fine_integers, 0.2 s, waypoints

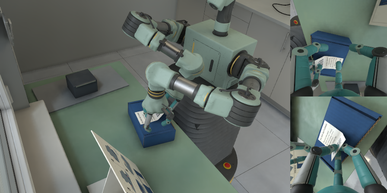R 391 46 90, 50 -17 -85, -80 28 -53, 0, tips 0 -11 145, 5 0 147, -5 1 147. L 480 115 111, 0 -1 -100, 90 43 -1, 59, tips 0 38 139, 32 -19 139, -32 -18 139. Base. Camera 969 658 839, -49 -60 -63, -80 61 4
39087,4647,9008,-15923,22408,-6397,0,0,-1087,14517,547,27,14688,-502,97,14681,47974,11488,11059,16764,26552,-171,5902,0,3794,13896,3239,-1884,13921,-3223,-1841,13946,0,0,0

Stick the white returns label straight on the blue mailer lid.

39097,4627,8739,-15927,22408,-6397,530,0,-63,13971,-1358,-782,13405,1292,-731,13391,47523,8851,9370,16429,26788,-85,5950,0,3796,13899,3229,-1869,13913,-3201,-1833,13903,2,15,4
